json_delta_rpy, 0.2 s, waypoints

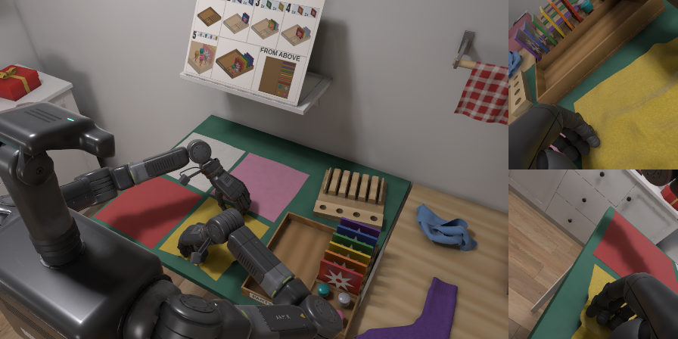R 329 39 14, 0 4 -100, 1 100 4, 31, tips 16 31 122, 21 76 126, 4 76 125, -13 77 122, -28 79 109. L 525 45 15, 1 -3 -100, 1 100 -3, 42, tips 15 -19 124, 21 -77 125, 4 -77 125, -12 -78 121, -28 -80 109. Base. Camera -153 -475 956, 63 40 -67, 51 -86 -3

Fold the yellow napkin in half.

{"right": {"position": {"x": 0.0, "y": -2.0, "z": -4.6}, "rotation": {"roll": -0.5, "pitch": 0.1, "yaw": 0.0}, "grip": 0.58, "thumb": {"thumb_x": -1.0, "thumb_y": -23.5, "thumb_z": 2.0}, "index": {"index_x": -0.6, "index_y": 2.2, "index_z": -0.1}, "middle": {"middle_x": 0.0, "middle_y": 2.1, "middle_z": 0.2}, "ring": {"ring_x": 0.0, "ring_y": 0.6, "ring_z": 0.0}, "little": {"little_x": 0.0, "little_y": 0.7, "little_z": -0.1}}, "left": {"position": {"x": 0.1, "y": 1.9, "z": -4.9}, "rotation": {"roll": -0.2, "pitch": 0.2, "yaw": 0.0}, "grip": 0.51, "thumb": {"thumb_x": -0.4, "thumb_y": 7.3, "thumb_z": 1.0}, "index": {"index_x": 0.0, "index_y": -0.2, "index_z": -0.4}, "middle": {"middle_x": 0.0, "middle_y": -0.2, "middle_z": 0.1}, "ring": {"ring_x": 0.0, "ring_y": -0.5, "ring_z": 0.0}, "little": {"little_x": 0.1, "little_y": -0.2, "little_z": 0.0}}, "base": {"forward": 0.0, "left": 0.1, "turn_left": 0.0}}
